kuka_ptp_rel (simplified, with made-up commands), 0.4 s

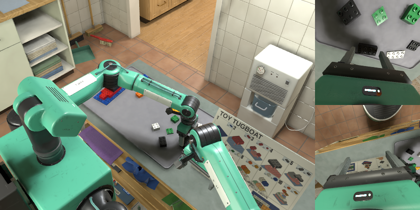R joints 100 65 -77 131 -72 103 -111, 405 -278 255, 0 0 -100, 0 100 0, 110. L joints 87 9 -99 76 90 -80 -9, 626 -44 46, 0 0 -100, 98 22 0, 76. Torso joints 598. Base. Camera -74 -566 1158, 49 50 -72, 72 -69 1

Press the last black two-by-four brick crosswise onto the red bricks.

L: PTP_REL {A1 -1.38, A2 -0.35, A3 -0.44, A4 -0.77, A5 -1.07, A6 0.94, A7 -0.19}
